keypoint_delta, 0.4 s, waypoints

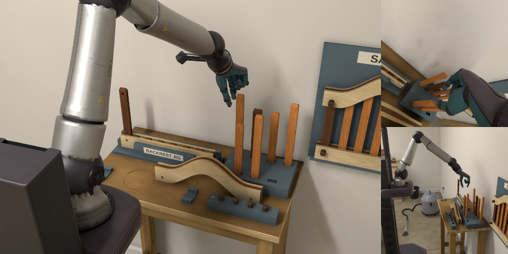R 104 656 1172, 18 98 -7, 38 0 93, 15, tips 15 26 125, 15 68 126, 7 43 74, -10 40 66, -21 39 60. Base. Camera 1761, -1 54 84, 100 2 0

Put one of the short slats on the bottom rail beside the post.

R528564482501500504497500496t500500500i500500500m500500500r500500500l500500500 B500500500
